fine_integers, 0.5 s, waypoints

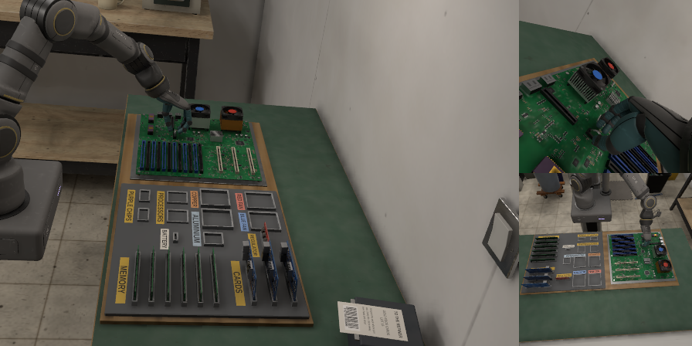R 440 351 49, 0 0 -100, 100 0 0, 11, tips 13 27 104, 20 51 105, 5 51 105. Base. Camera 381 -1149 798, 17 85 -49, 98 -12 13
43961,35114,4909,-22219,-22175,63,1149,1261,2718,10446,1983,5116,10512,531,5139,10542,0,0,0

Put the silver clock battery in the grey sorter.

43937,35123,4198,-22215,-22171,42,584,1261,3118,10446,1983,4816,10512,531,4739,10542,11,-45,-8
